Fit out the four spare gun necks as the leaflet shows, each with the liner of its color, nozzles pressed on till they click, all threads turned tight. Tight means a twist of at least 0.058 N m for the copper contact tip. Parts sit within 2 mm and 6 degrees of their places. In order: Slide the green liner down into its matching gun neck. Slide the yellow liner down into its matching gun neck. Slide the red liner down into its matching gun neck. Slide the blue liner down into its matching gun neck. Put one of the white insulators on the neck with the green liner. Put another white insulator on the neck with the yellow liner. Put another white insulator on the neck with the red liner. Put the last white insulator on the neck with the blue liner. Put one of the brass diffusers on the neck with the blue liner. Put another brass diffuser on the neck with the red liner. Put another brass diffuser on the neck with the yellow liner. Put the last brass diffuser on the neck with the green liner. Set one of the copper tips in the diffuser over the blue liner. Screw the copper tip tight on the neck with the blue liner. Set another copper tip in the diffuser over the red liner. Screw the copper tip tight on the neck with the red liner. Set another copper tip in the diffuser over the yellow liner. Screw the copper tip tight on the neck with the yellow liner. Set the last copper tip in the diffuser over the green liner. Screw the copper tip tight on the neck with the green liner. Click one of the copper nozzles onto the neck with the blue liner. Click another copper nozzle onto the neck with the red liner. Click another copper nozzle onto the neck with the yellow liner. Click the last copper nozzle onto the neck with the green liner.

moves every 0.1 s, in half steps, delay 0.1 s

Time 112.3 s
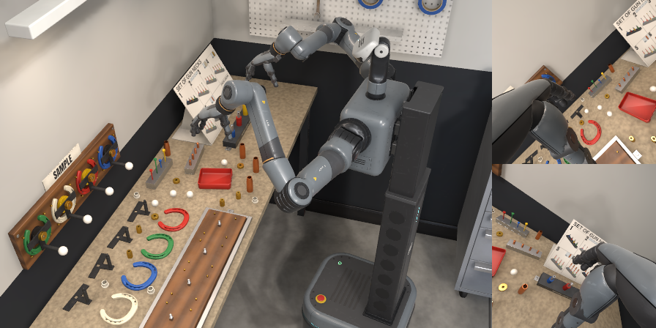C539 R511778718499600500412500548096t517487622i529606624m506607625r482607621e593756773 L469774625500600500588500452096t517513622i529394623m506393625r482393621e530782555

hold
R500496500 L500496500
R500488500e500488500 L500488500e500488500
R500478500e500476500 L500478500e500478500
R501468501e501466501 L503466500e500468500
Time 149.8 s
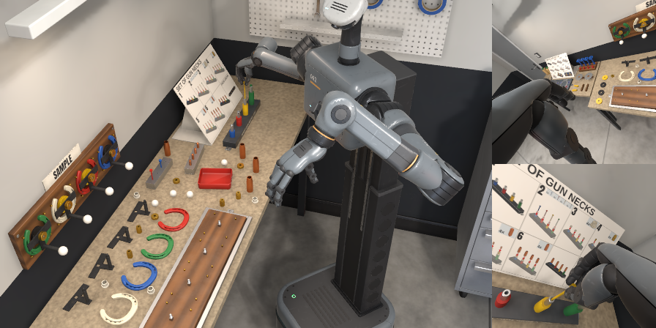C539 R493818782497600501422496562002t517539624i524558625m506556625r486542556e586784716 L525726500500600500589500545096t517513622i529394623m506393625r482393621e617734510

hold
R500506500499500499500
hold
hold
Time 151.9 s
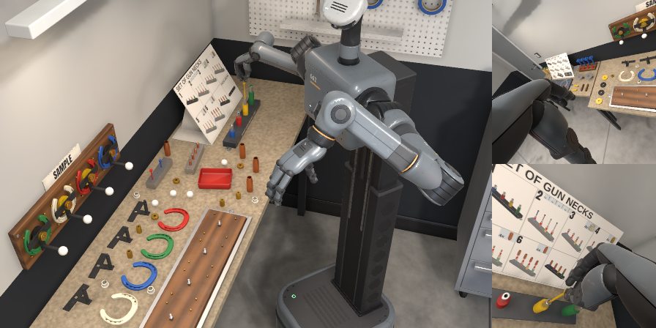C539 R491813783500600499422500562001t517538624i524555625m506555625r487540567e585782720 L525726500500600500589500545096t517513622i529394623m506393625r482393621e617734510

R500508500t500504499i500496499m500498499
R503512500t502518493i499490496m500492496r500500498
R504514498t504532483i499482491m500485491r500500497
R504516496t504526488i499486493m500489494r500500497
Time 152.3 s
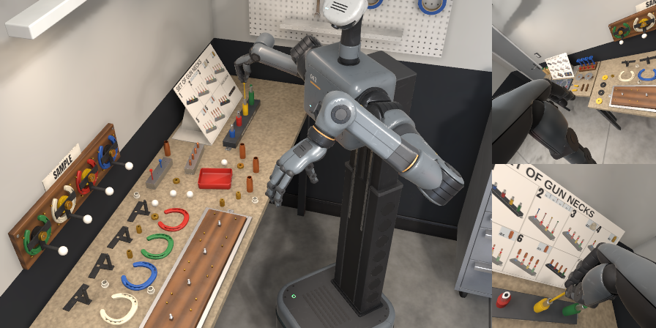C539 R492815783500600499422500562000t517542623i524552625m506550623r487540566e585783720 L525726500500600500589500545096t517513622i529394623m506393625r482393621e617734510

R504518496t506535479i498479489m500485491r500500497
R504524498t507538476i498477488m500484490r500500497
R503530500i498476488r500500497
R501534501m500485490r500500497
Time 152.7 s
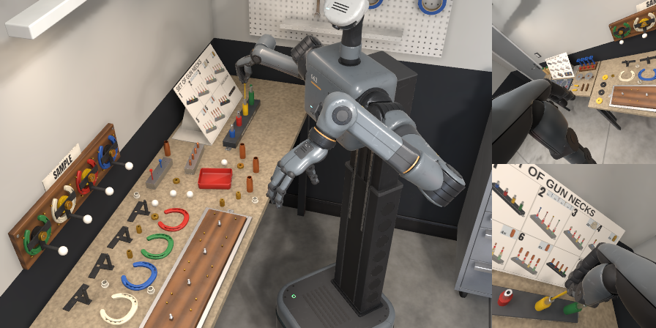C539 R493816782499600500422499562000t516545622i524552625m506547622r487540562e586783718 L525726499500600501589500545096t517513622i529394623m506393625r482393621e617734510

R500538503r500500497
R499538504
Rr500501498
hold
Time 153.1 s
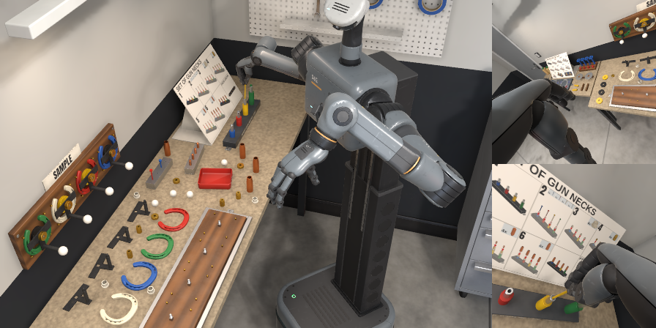C539 R493817782499600501422499562000t516545622i524551625m506546621r487540559e586784718 L525726499500600501589500545096t517513622i529394623m506393625r482393621e617734510

Rr500501499
Rr500501499
R497532506r500501499
R495540509r500501499
R496548507
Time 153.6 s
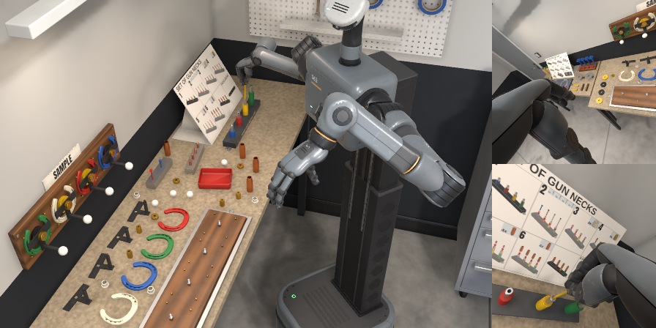C539 R493818782499600501422499562000t516545622i524551625m506546621r487542557e585784718 L525726499500600501589500545096t517513622i529394623m506393625r482393621e617734510

R499552504
R500556503
R500560503
R500560503
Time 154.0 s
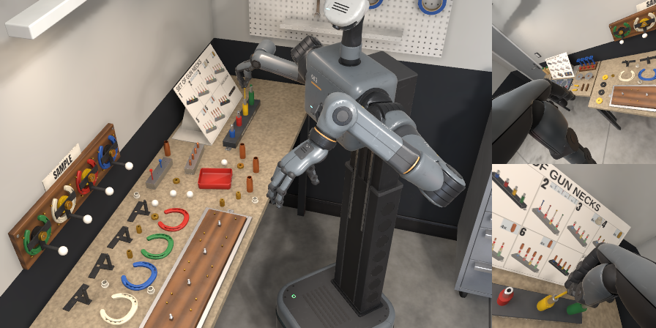C539 R492822782499600501422499562000t516545622i524551625m506546621r486543556e585785717 L525726499500600501589500545096t517513622i529394623m506393625r482393621e617734510

R500560503
R500562503
R501562501
R501562501
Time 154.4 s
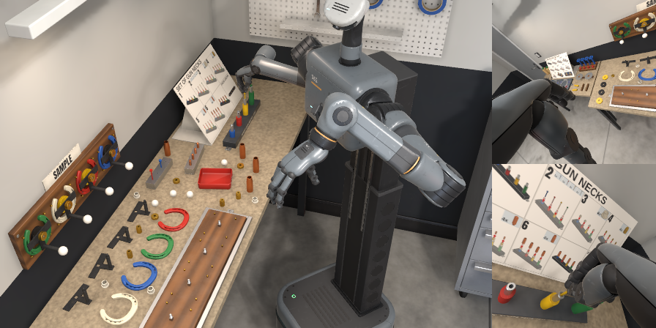C539 R492829782499600501422499562000t516545622i524551625m506546621r486543556e584787715 L525726499500600501589500545096t517513622i529394623m506393625r482393621e617734510

R501560501
R501554501
R501546501
R501538501
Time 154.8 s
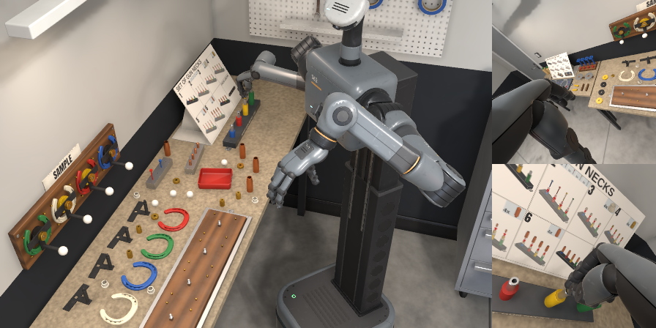C539 R492835782499600501422499562000t516545622i524551625m506546621r486543556e583788714 L525726499500600501589500545096t517513622i529394623m506393625r482393621e617734510

hold
hold
R501514501
R500494500t507536478m500486491
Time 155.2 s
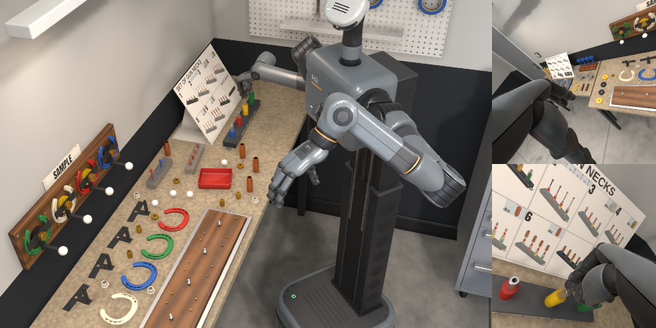C539 R492835782499600501422499562000t516545622i524551625m506547621r486543556e583788714 L525726499500600501589500545096t517513622i529394623m506393625r482393621e617734510

R491474492497496497500t505525486i499486493m500493495r500499502
R480458474500490500500t502502497i500501498m500507500r500499505
R463460448500488500500t501485502i501512500m500517503r500498509
R446472429500488500500t500483502i501512500m500516503r500499508
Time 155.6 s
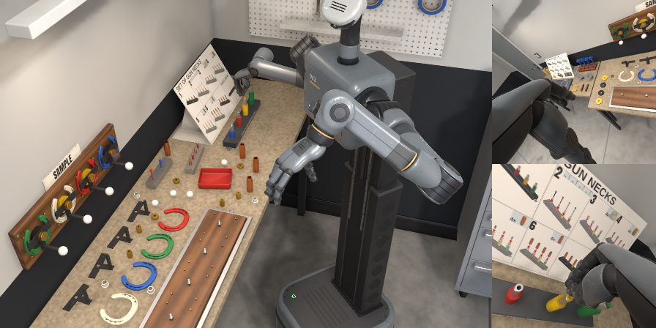C539 R489829779500600499419500558000t517544621i524554624m506551621r487541560e584787715 L524725500500600500589500545096t517513622i529394623m506393625r482393621e617734510

R432484420500486500500r500499505
R430492420500486500500
R431496421500488500500
R431494418500488500500e463516502
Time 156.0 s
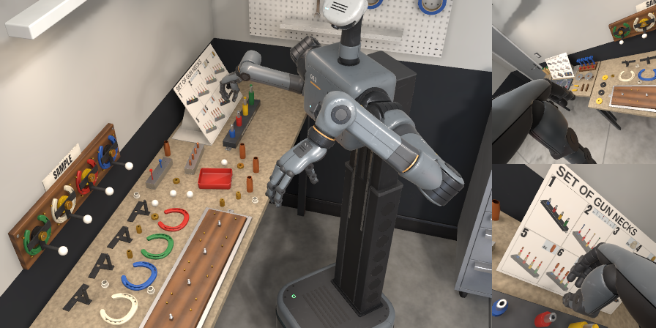C539 R474826761500600500413500550020t517529623i525565625m506565625r487540566e578790715 L525726500500600500589500545096t517513622i529394623m506393625r482393621e617734510

R431492416500488500500
R434492415500488500500
R432492417499486501500
R431494418499486501500
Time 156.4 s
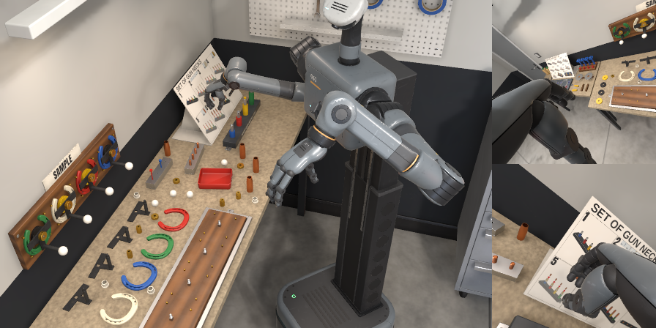C539 R459824743500600500409500542020t517528623i525565625m506565625r487540567e569794715 L525726500500600500589500545096t517513622i529394623m506393625r482393621e617734510

R431496418500488500500
R431494418500488500500
R432492417500488500500
R432492417500488500500
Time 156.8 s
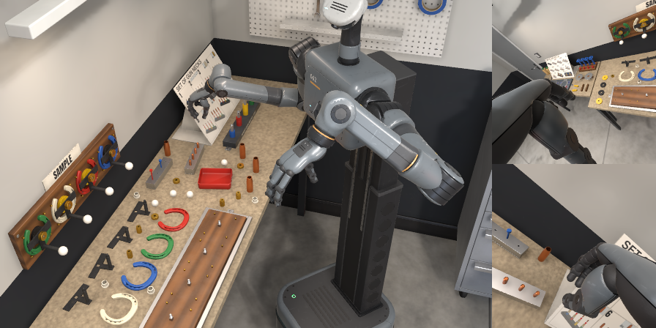C539 R444822725500600500405500533020t517528623i525565625m506565625r487540567e556797714 L525726500500600500589500545096t517513622i529394623m506393625r482393621e617734510

R432492417500486500500
R431492418499486501500
R432494420499488501500
R431494418500488500500
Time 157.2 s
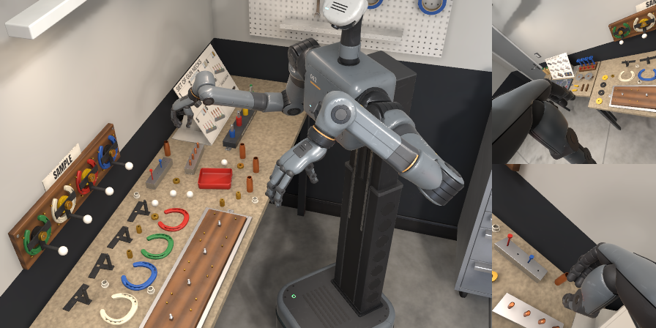C539 R429821707500600500403500523020t517528623i525565625m506565625r487540567e540799710 L525726500500600500589500545096t517513622i529394623m506393625r482393621e617734510

R432496417500488500500
R432500417499486501500
R435508420499486501500
R437514424500488500500
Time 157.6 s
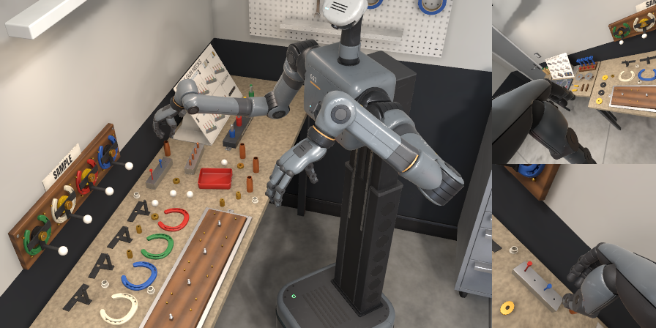C539 R414820688500600500401500514020t517528623i525565625m506565625r487540567e524798704 L525726500500600500589500545096t517513622i529394623m506393625r482393621e617734510

R446520435500488500500
R455526446499486501500
R468538460499486501500
R479546473499488501500
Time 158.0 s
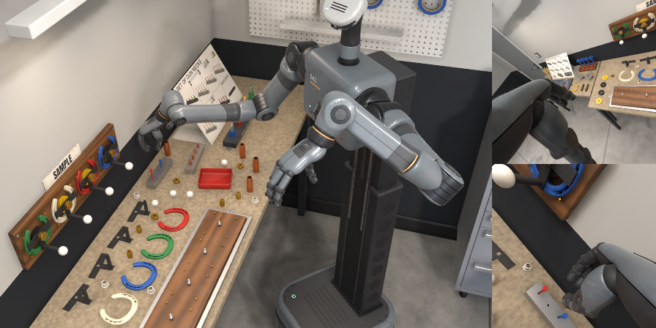C539 R402825675501600500400501504021t517528623i525565625m506565625r487540567e513795697 L525726500500600500589500545096t517513622i529394623m506393625r482393621e617734510

R489546485499490501500
R497540494
R500524500501498501500
R501508501
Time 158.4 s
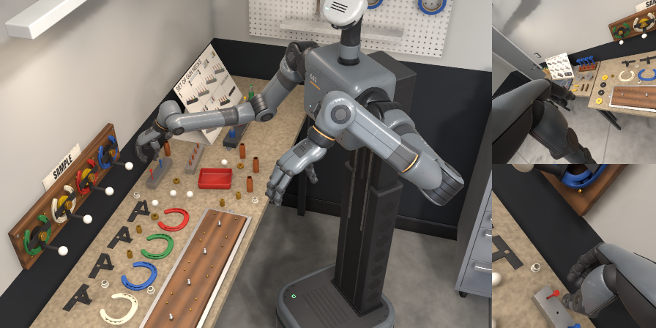C539 R400834672501600500400501498021t517528623i525565625m506565625r487540567e511795695 L525726500500600500589500545096t517513622i529394623m506393625r482393621e617734510

hold
hold
R497514494
R495530490
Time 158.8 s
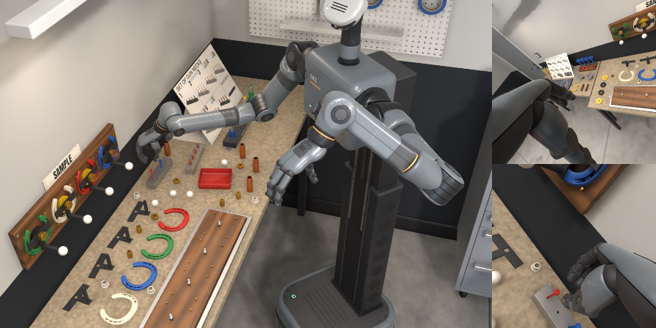C539 R400835672500600501400500498021t517528623i525565625m506565625r487540567e511795695 L525726500500600500589500545096t517513622i529394623m506393625r482393621e617734510

R497540492
R498542496
R501538499
R501528501t500502500i500497500m500497500
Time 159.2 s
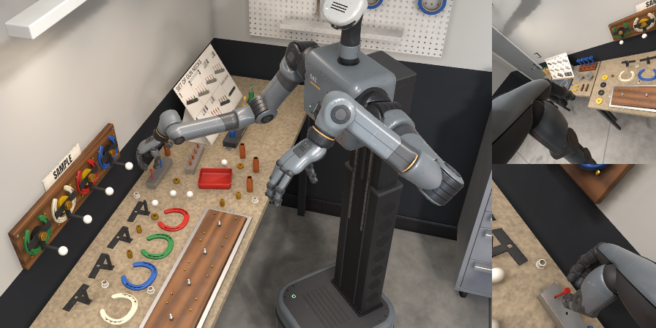C539 R399843670500600501400500498021t517528623i525565625m506565625r487540567e511795693 L525726500500600500589500545096t517513622i529394623m506393625r482393621e617734510

R501518501t500504500i499494500m500495500
R500508500t500504500m500495500
Rt500504500i499494500m500495500
Rt500503501i499494500m500495500
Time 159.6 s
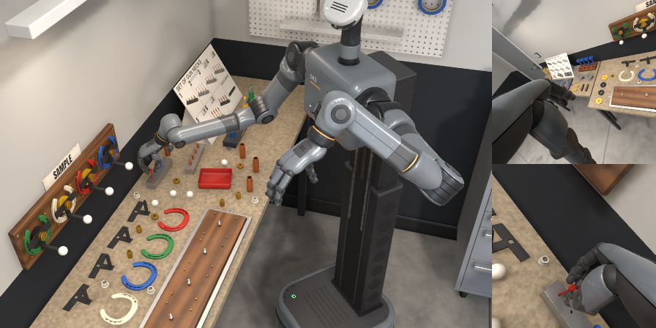C539 R399847670500600501400500498012t517532623i525560625m506560625r487540567e511795692 L525726500500600500589500545096t517513622i529394623m506393625r482393621e617734510

Rt500503501i499494500m500495500
Rt500505500i499494499m500495500
Rt500503499i500497499m500499500
Rt501508497i500496498m500498498r500500499
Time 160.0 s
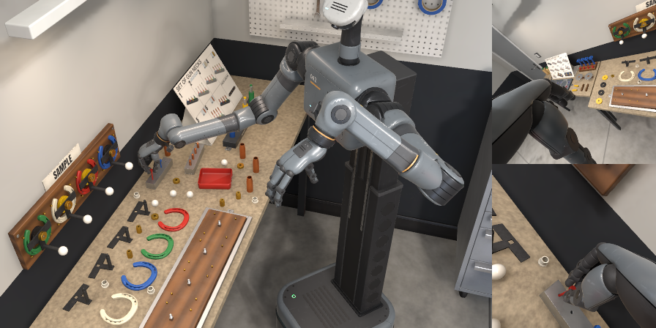C539 R399847670500600501400500498005t516534625i524555625m506555625r487540567e511795692 L525726500500600500589500545096t517513622i529394623m506393625r482393621e617734510

Rt502513496i500494498m500496497r500500497
Rt502515495i499492497m500494497
Rr500500497
Rr500500497
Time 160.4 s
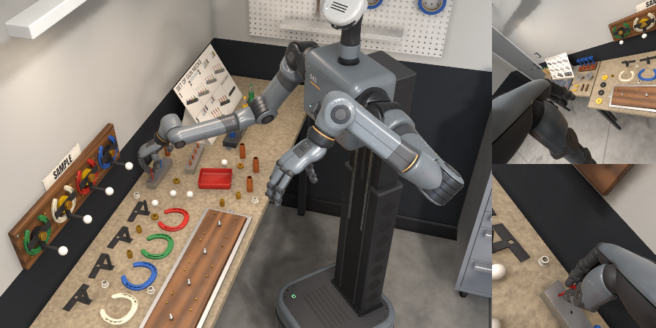C539 R399847670500600501400500498002t517536623i524554625m506555624r487540564e511795692 L525726500500600500589500545096t517513622i529394623m506393625r482393621e617734510

R500496500r500500497
R500480500r500500497
R501462501
R505448507t501511497m500495498r500501497
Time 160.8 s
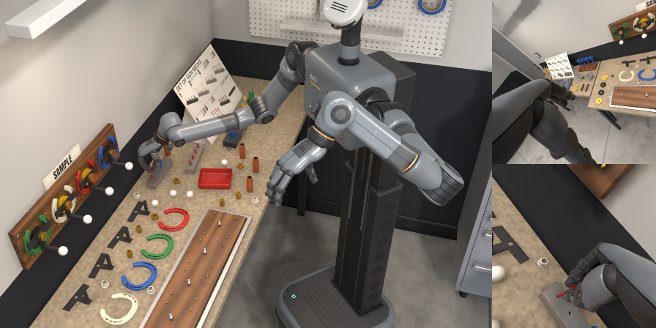C539 R399844670500600501400500498002t517536623i524554625m506555624r487540560e511795692 L525726500500600500589500545096t517513622i529394623m506393625r482393621e617734510

R511442512t501509498i499494498m500496498e504498522
R524444524499502499500e516502530
R539452541499504499500r500501499e530506535
R554460557500504500500t501511496i499493497m500495498
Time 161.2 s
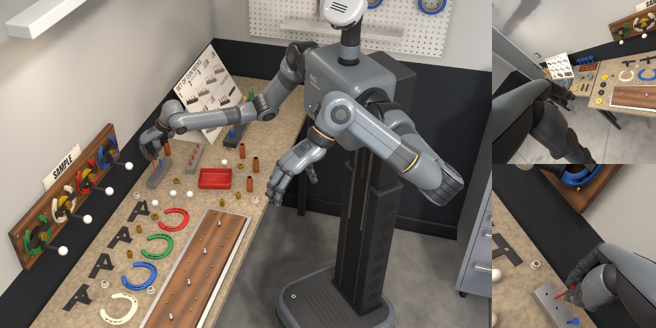C539 R403832674500600500400500499003t516535624i524554625m506555624r487541558e513795697 L525726500500600500589500545096t517513622i529394623m506393625r482393621e617734510

R563466568500504500500t502512496r500501499
R569472573501504499500t502514495i499492497m500494497r500501499
R570478574t502513496
R569482576501504499500
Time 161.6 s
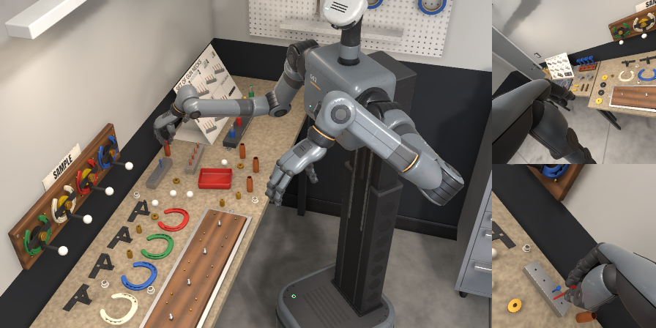C539 R417825689500600501400500502002t517536623i524554625m506555624r486543556e525797706 L525726500500600500589500545096t517513622i529394623m506393625r482393621e617734510

R569484576
R572486576499504499500
R572486576499504499500
R570484574501504499500
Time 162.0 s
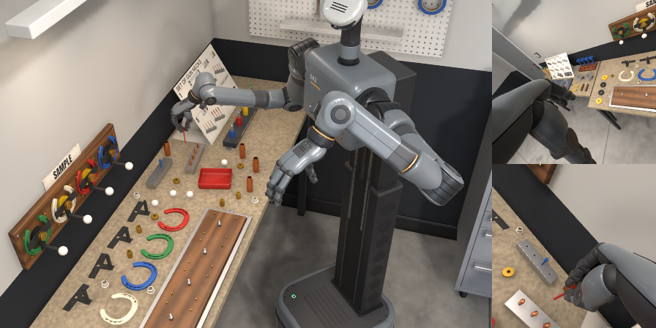C539 R433822706500600500400500505002t517536624i524554625m506555624r486543556e541797714 L525726500500600501589500545096t517513622i529394623m506393625r482393621e617734510

R570484574
R569484576501502499500t501512496m500495498
R569484576499504499500t501510497i499493498m500496498
R570486574499504499500t501509497i500494498
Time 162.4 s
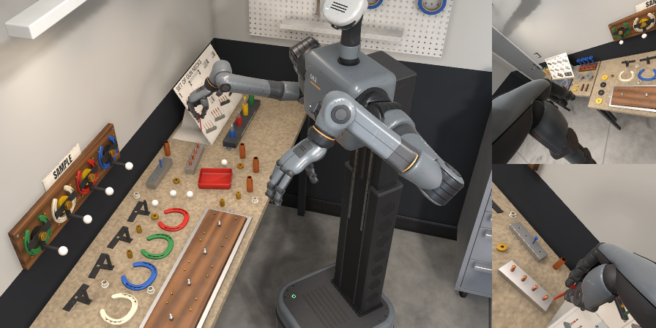C539 R448818722500600501400500507002t517536624i524554625m506555624r486543556e557794720 L525726500500600500589500545096t517513622i529394623m506393625r482393621e617734510

R570486574501504499500
R570484574501504499500
R570484574
R569484576500504500500
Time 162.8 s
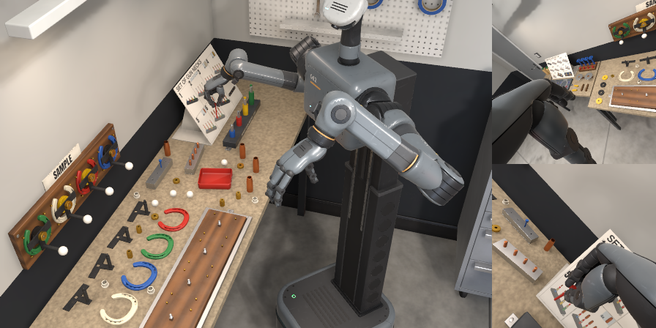C539 R464815739500600501400500510003t516535624i524554625m506555624r486543556e572789722 L525726500500600500589500545096t517513622i529394623m506393625r482393621e617734510

R569486573
R564488569501504499500
R558492564
R548502551501504499500
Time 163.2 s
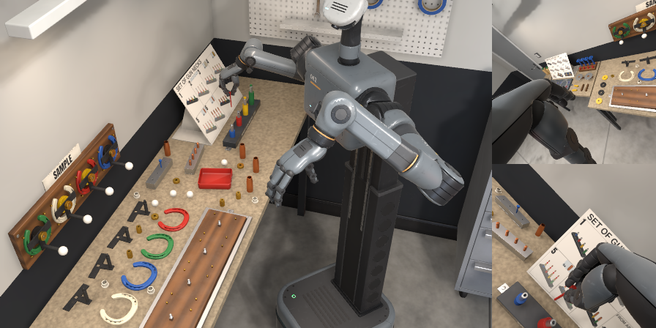C539 R478812754501600501401500513003t516535624i524554625m506555624r486543556e583783722 L525726500500600500589500545096t517513622i529394623m506393625r482393621e617734510

R536514538
R518524519499502499500
R505528507
R500520500
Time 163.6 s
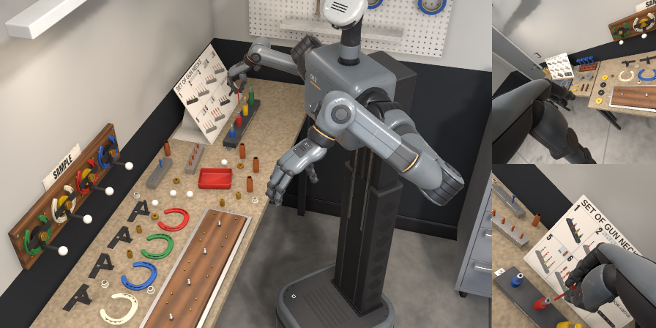C539 R485815761501600501401501514003t516535624i524554625m506555624r486543556e588780721 L525726500500600500589500545096t517513622i529394623m506393625r482393621e617734510

R499508499
hold
hold
R500508500500502503500
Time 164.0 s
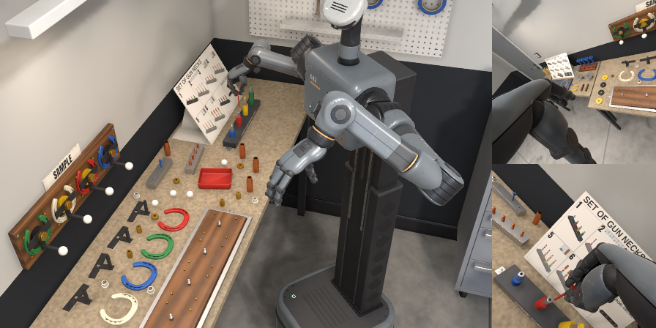C539 R485817761501600501401501514003t516535624i524554625m506555624r486543556e588781720 L525726500500600500589500545096t517513622i529394623m506393625r482393621e617734510

R500516500499502507500
R500518500496500507500
R501514501497500506500
R501508501
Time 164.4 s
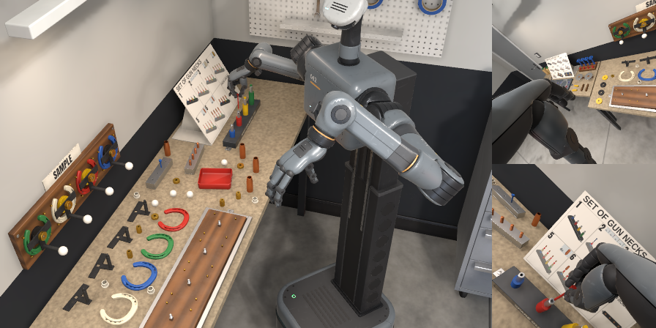C539 R485820761497600499401497515003t516535624i524554625m506555624r486543556e588782718 L525726500500600500589500545096t517513622i529394623m506393625r482393621e617734510

hold
hold
R500504500
R500506500499500501500
R500508500
